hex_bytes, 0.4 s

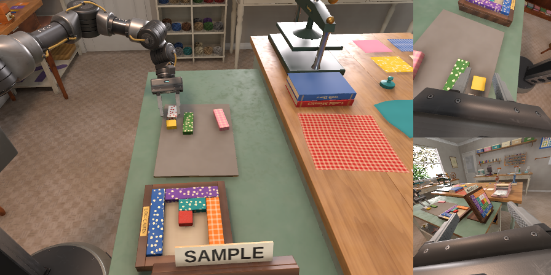R -304 388 -109, 86 7 51, 52 -12 -85, 110. L -131 599 763, 11 72 -69, -99 0 -16, 49. Base. Camera 681, 0 69 73, 100 0 0

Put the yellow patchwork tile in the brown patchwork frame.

80080080080080080000073A8118698187E97E88D7800800800
